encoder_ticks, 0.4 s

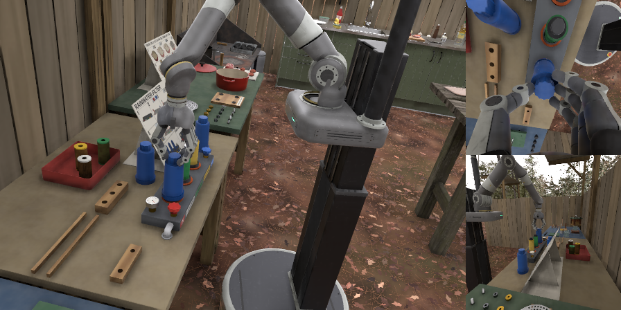R joints 18 43 42 112 -56 49 -139, 543 134 211, 0 0 -100, -100 8 0, 38, tips 0 -29 176, 30 24 178, 0 32 179, -30 24 178. Torso joints 933. Base. Camera 476 1195 813, -10 -87 -48, -99 5 12
2256,2536,2524,3324,1415,2600,471,38,0,-29,176,30,24,178,0,32,179,-30,24,178,933,0,0,2048

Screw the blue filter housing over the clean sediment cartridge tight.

2246,2531,2511,3324,1429,2593,536,22,0,-22,173,30,26,177,0,24,176,-30,25,177,933,0,0,2048
